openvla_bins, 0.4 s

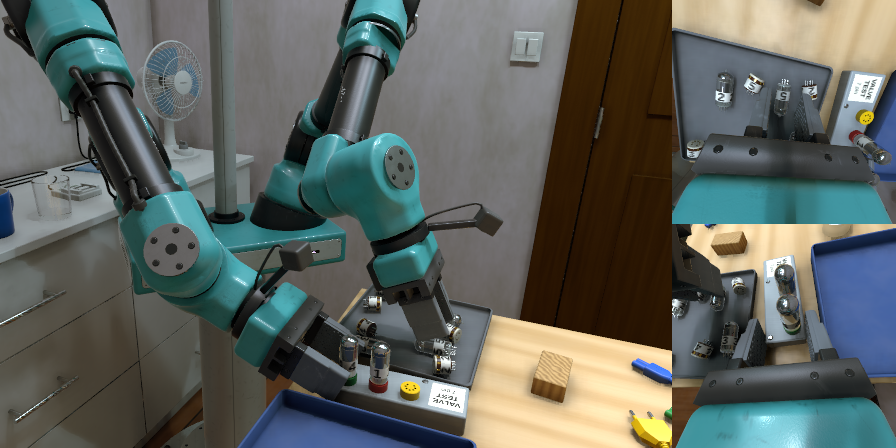R 5 152 558, 85 51 -11, -30 30 -90, 49. L 117 116 626, 39 91 16, -35 30 -89, 31. Camera 1253, 4 -94 -34

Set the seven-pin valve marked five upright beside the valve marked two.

128 128 128 128 128 128 107 128 142 133 128 128 128 83
